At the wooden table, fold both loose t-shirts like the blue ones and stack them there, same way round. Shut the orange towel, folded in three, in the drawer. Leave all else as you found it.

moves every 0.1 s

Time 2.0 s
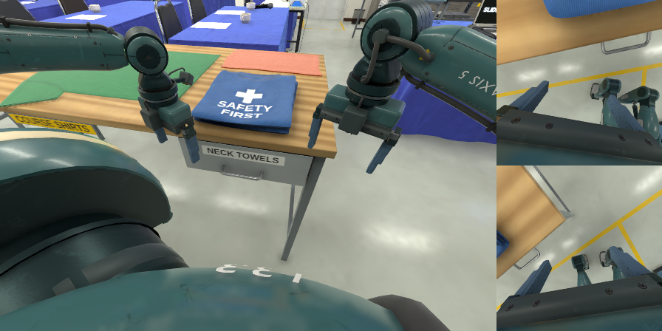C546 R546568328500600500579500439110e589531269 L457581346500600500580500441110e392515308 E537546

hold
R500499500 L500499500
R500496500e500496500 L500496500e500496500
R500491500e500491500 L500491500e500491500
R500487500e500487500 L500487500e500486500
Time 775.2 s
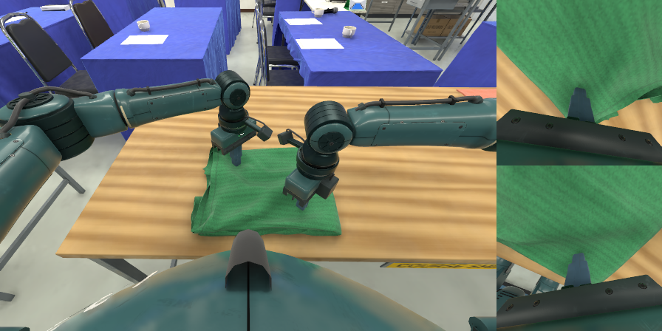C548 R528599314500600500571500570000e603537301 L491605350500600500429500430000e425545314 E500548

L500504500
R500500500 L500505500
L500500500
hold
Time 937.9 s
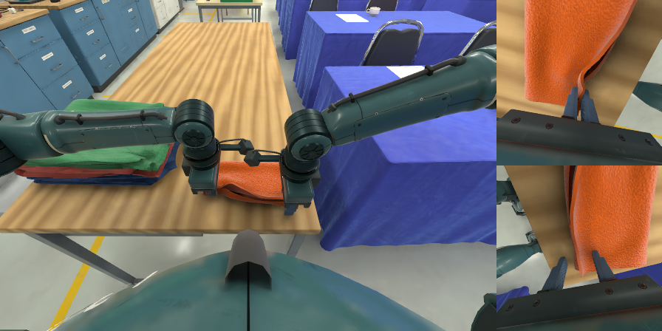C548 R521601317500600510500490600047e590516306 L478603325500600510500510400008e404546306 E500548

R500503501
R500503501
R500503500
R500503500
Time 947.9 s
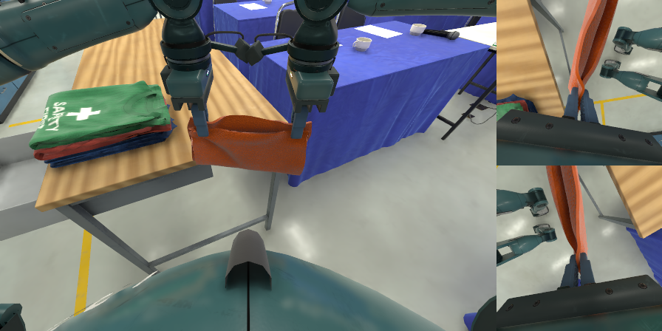C548 R521562332500600500501500600006e591503302 L478564333500600500501500400007e409524308 E500548

B477525481
B476526480
B474528478
B473530477
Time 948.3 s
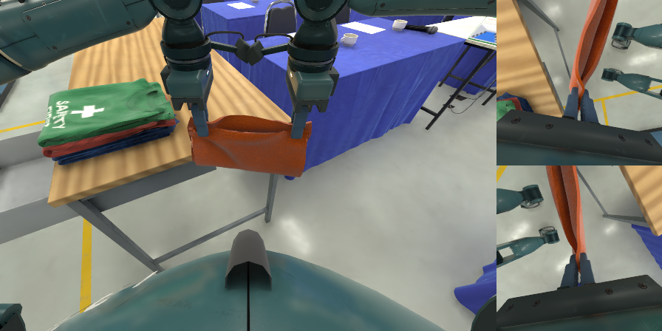C548 R521562332500600500501500600006e591503303 L478564333500600500501500400007e409524308 E500548

B472532476
B471533475
B469534474
B468535473
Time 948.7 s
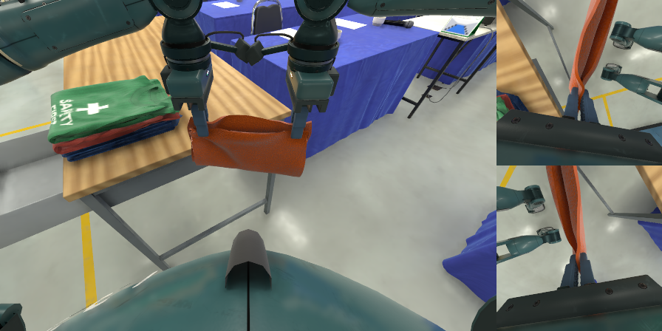C548 R521562332500600500501500600006e591503303 L478564333500600500501500400006e410524308 E500548

B468536472
B467537471
B466538471
B465539471
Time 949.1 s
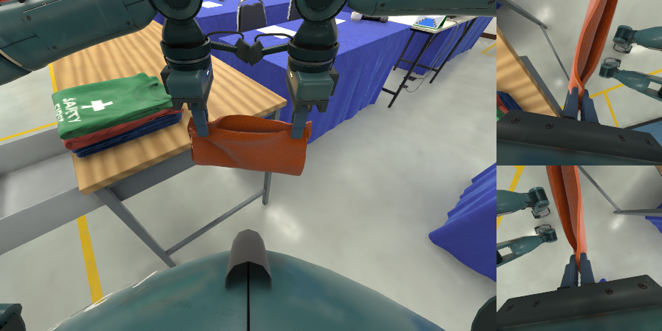C548 R521562332500600500501500600006e590503300 L478564333500600500501500400006e408524307 E500548

B465539470
B464540469
B464541469
B463541469
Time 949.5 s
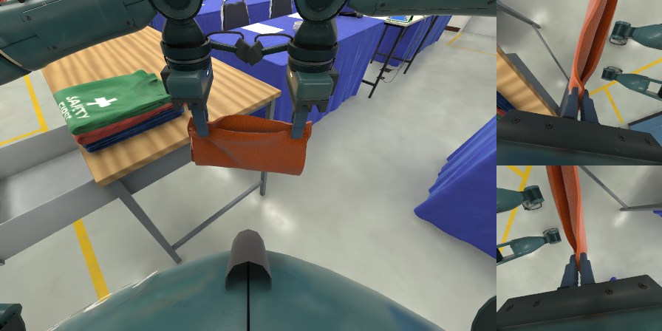C548 R521561332500600500501500600006e591503304 L478564333500600500501500400006e410524308 E500548

B463541469
B463541468
B464541468
B463541468
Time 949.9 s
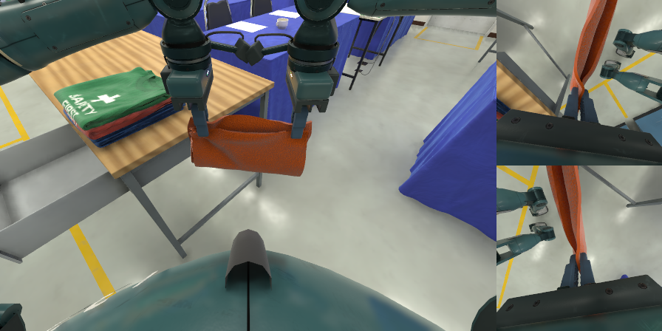C548 R521561332500600500501500600006e591503304 L478564333500600500501500400006e410524308 E500548

B463541469
B464541469
B464540470
B465540470
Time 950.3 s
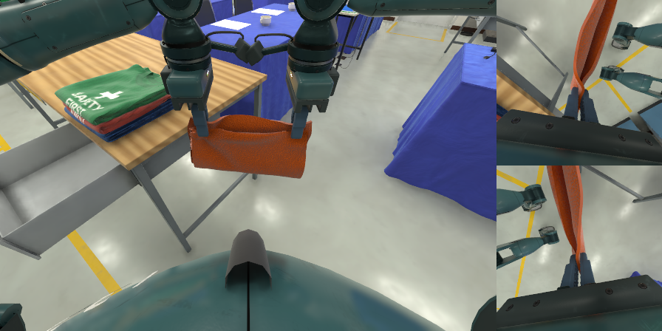C548 R521562332500600500501500600006e591503303 L478564333500600500501500400006e410524308 E500548

B465539470
B466538470
B466537471
B467536472
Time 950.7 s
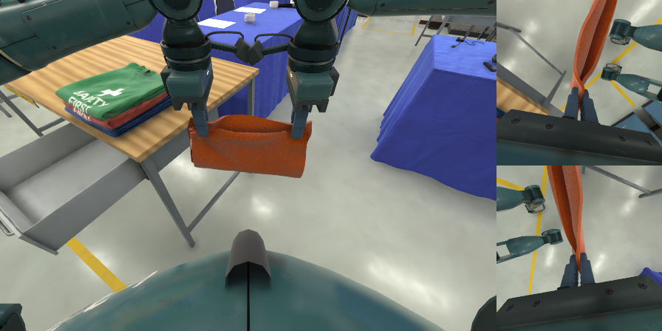C548 R521561332500600500501500600006e591503303 L478564333500600500501500400006e410524308 E500548

B468536473
B469535474
B470533475
B472531476
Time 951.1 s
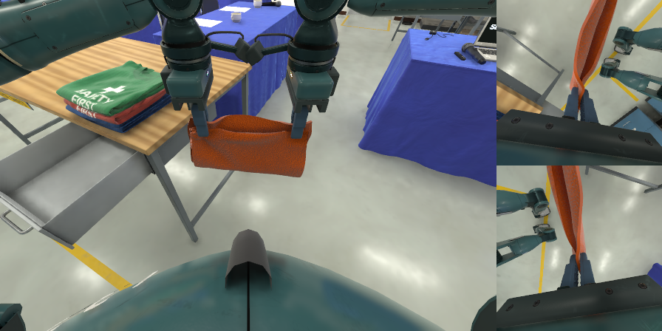C548 R521561332500600500501500600006e591503303 L478564333500600500501500400006e410524308 E500548

B473530477
B474529478
B475527479
B477525480
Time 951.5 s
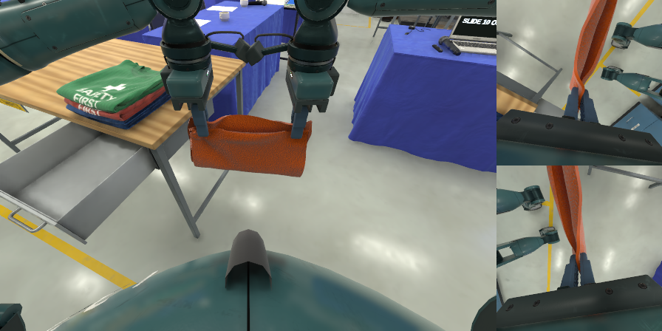C548 R521561332500600500501500600006e591503303 L478564333500600500501500400006e409524308 E500548

B479524481
B480522483
B481520485
B483518486
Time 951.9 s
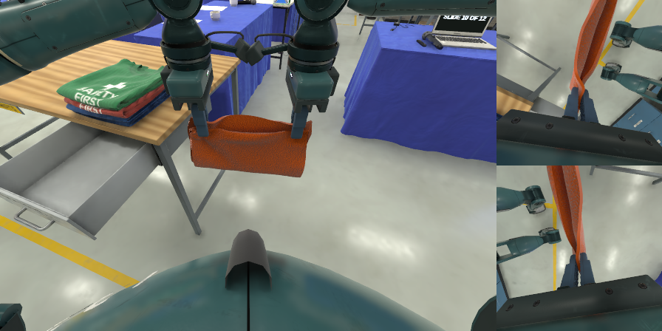C548 R521561332500600500501500600006e590503300 L478564333500600500501500400006e409524307 E500548

B485516487
B487514489
B488513491
B490511492
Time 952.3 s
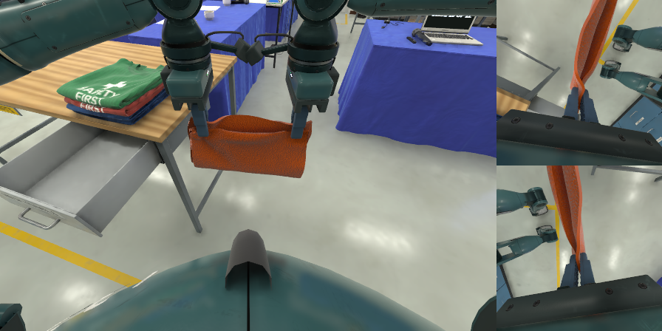C548 R521561332500600500501500600006e590503301 L478564333500600500501500400006e409524308 E500548

B492508493
B495506495
B496504497
hold
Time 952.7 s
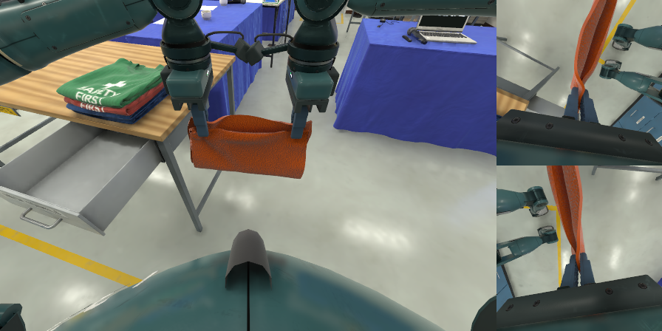C548 R521561332500600500501500600006e590503300 L478564333500600500501500400006e409524307 E500548

B499501499
B500502499
B500504499
B499506499
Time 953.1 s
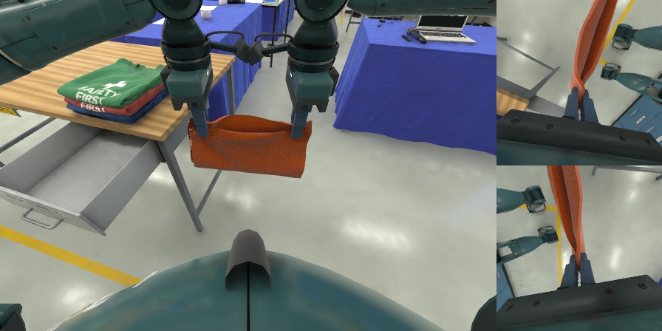C548 R521561332500600500501500600006e590503300 L478564333500600500501500400006e409524307 E500548

B499508498
B499510497
B499512497
B498514497
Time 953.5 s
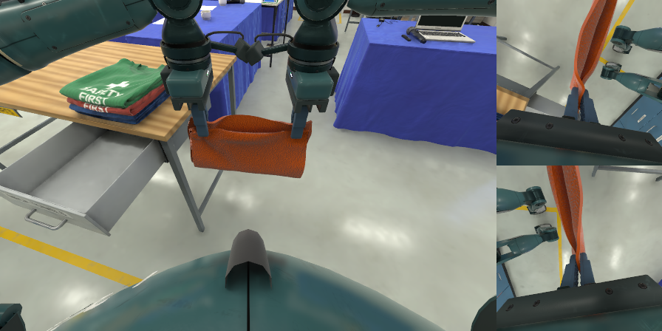C548 R521562332500600500501500600006e591503301 L478564333500600500501500400006e409524307 E500548

B498516496
B498517496
B498519495
B498521495
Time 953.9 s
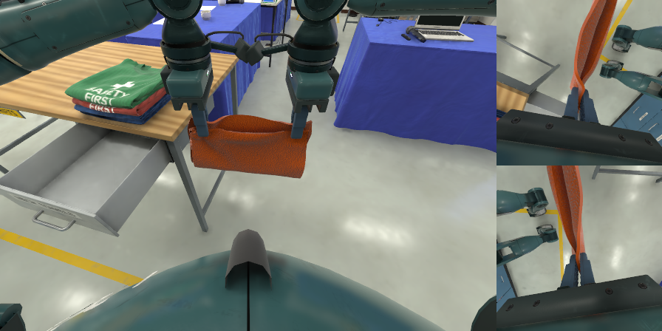C548 R521562332500600500501500600006e590503300 L478564333500600500501500400006e408524307 E500548

B497522495
B497524494
B497526493
B497527493
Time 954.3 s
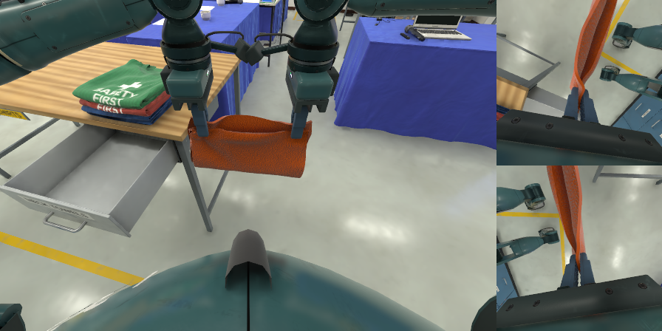C548 R521561332500600500501500600006e591503301 L478564333500600500501500400006e410524307 E500548

B497528493
B497530493
B496531493
B496532492
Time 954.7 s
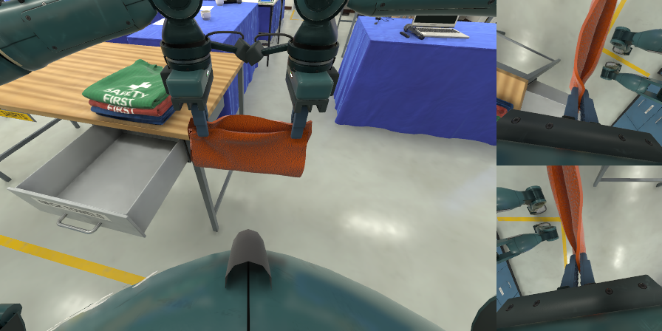C548 R521561332500600500501500600006e592503301 L478564333500600500501500400006e410524307 E500548

B496534491
B496535491
B496536491
B496536491
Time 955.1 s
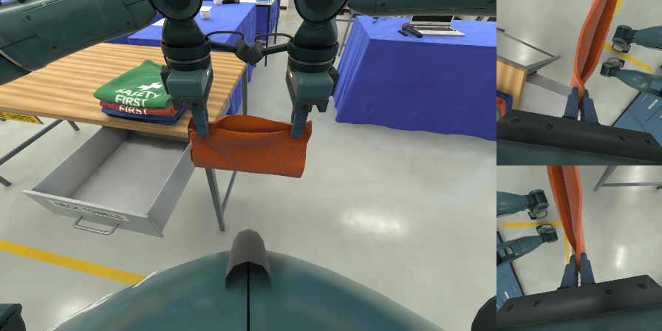C548 R521561332500600500501500600006e592503301 L478564333500600500501500400006e410524307 E500548

B496537491
B496538491
B496539491
B496539490
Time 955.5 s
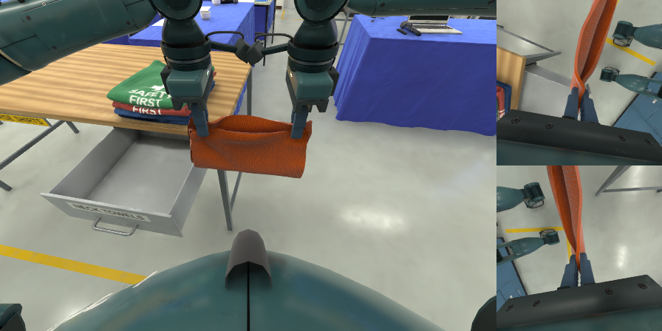C548 R521561332500600500501500600006e592503301 L478564333500600500501500400006e410524307 E500548

B496539490
B495540490
B495540490
B496540490
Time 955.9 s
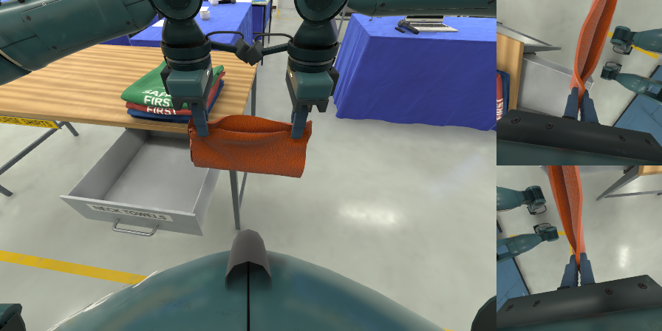C548 R521561332500600500501500600006e590503300 L478564333500600500501500400006e409524307 E500548

B496540490
B495541490
B495541490
B496540490
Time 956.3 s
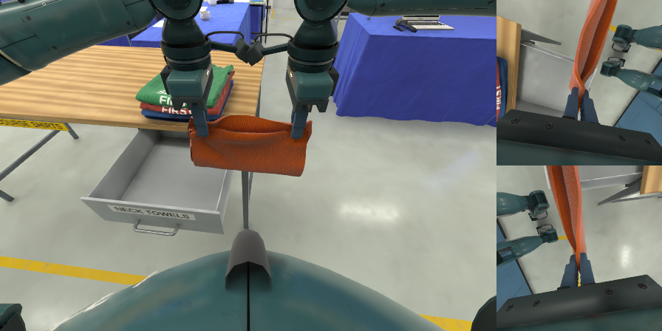C548 R521561332500600500501500600006e592503301 L478564333500600500501500400006e411524307 E500548

B496539490
B496539491
B495539491
B495538491
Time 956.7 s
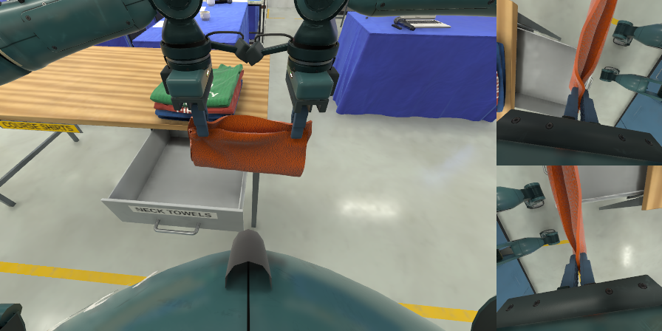C548 R521561332500600500501500600006e592503301 L478564333500600500501500400006e410524307 E500548

B496537490
B496537491
B496536491
B496535491
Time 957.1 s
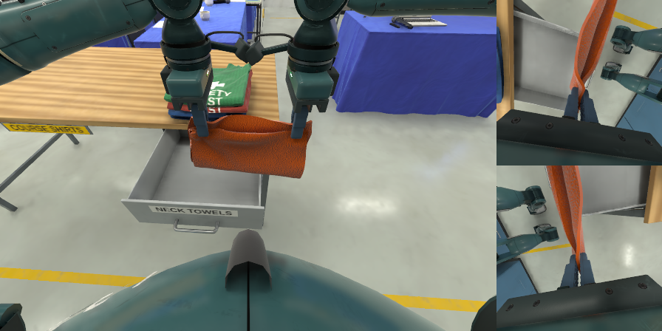C548 R521561332500600500501500600006e590503300 L478564333500600500501500400006e409524307 E500548

B497533492
B497532492
B496531492
B496531492
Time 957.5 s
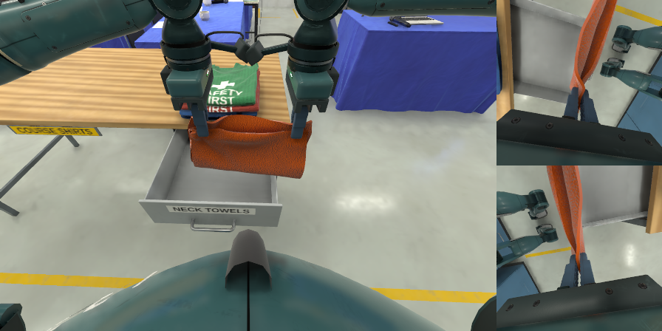C548 R521562332500600500501500600006e590503300 L478564333500600500501500400006e409524307 E500548

B497529493
B497527494
B497526494
B497524494
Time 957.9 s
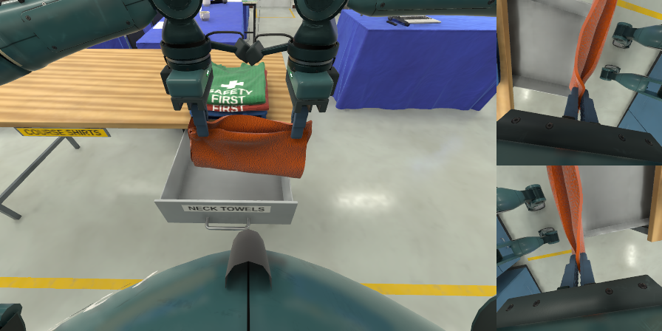C548 R521561332500600500501500600006e590503300 L478564333500600500501500400006e408524307 E500548

B497523494
B498521495
B498519495
B498517496
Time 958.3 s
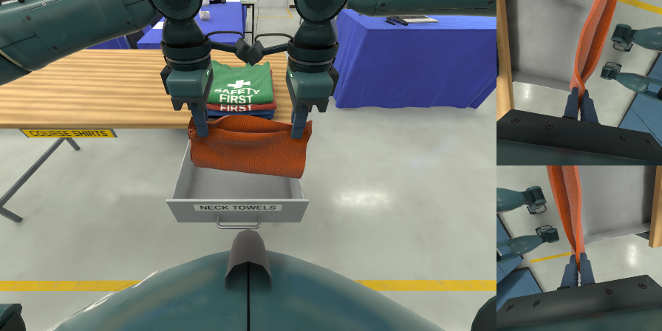C548 R521561332500600500501500600006e591503301 L478564333500600500501500400006e409524307 E500548

B498516496
B498514496
B499512497
B499510498
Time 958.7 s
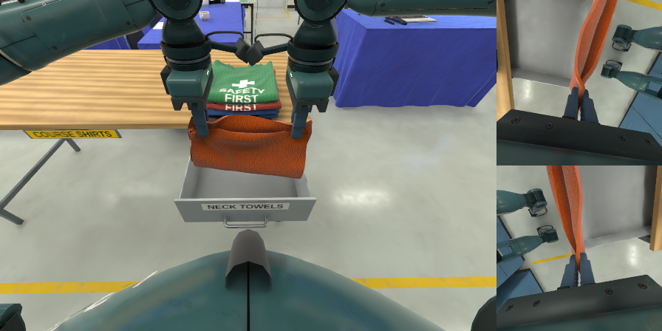C548 R521561332500600500501500600006e591503301 L478564333500600500501500400006e409524307 E500548

B499508498
B499506498
B500505499
hold
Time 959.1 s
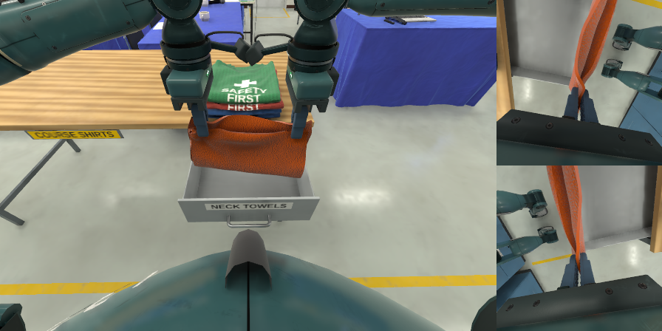C548 R521561332500600500501500600006e590503300 L478564333500600500501500400006e409524307 E500548

hold
hold
hold
hold
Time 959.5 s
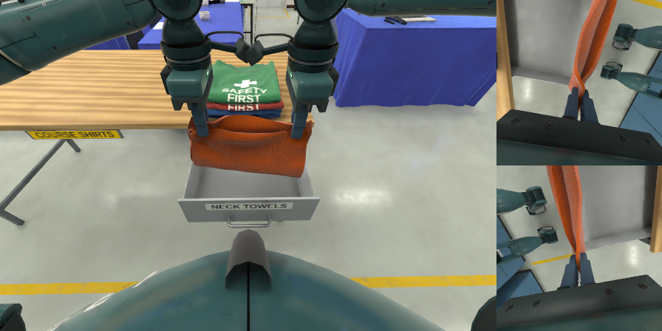C548 R521561332500600500501500600006e590503300 L478564333500600500501500400006e408524307 E500548

hold
hold
hold
hold
hold
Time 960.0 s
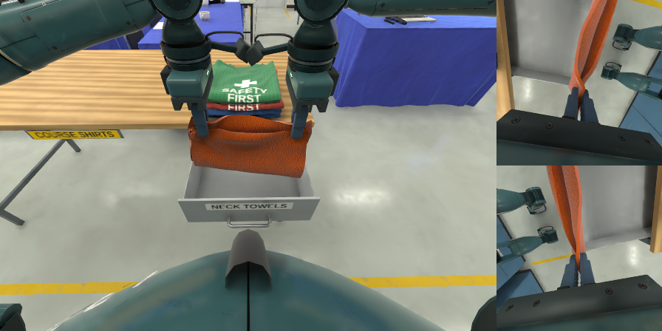C548 R521561332500600500501500600006e590503300 L478564333500600500501500400006e409524307 E500548

R501502511500500500500 L501502509
R502504522501499500500 L502504517501500500500
R502507527 L502506521
R501507526501499500500 L501506520501499500500
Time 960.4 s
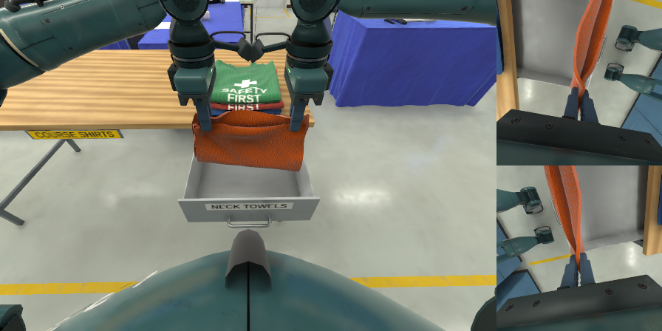C548 R522563341500600501499499600006e588506303 L478566340500600501501501400006e411525309 E500548

R501508524 L501507520
R500509523502500500500e492505506 L501508521501500500500
R500511523e491505506 L500510521502500500500
R500512523502500500500e491507506 L500513521
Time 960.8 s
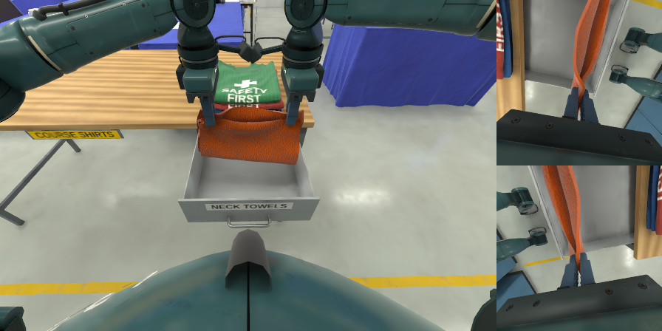C548 R522568351500600502498498600006e584509306 L478570349500600502502502400006e414527310 E500548

R500515522502500500500e491509507 L500515522502500500500
R499517521 L500516522
R499518520502500500500 L500517521502501500500
R500518520502500500500 L500519521502501500500
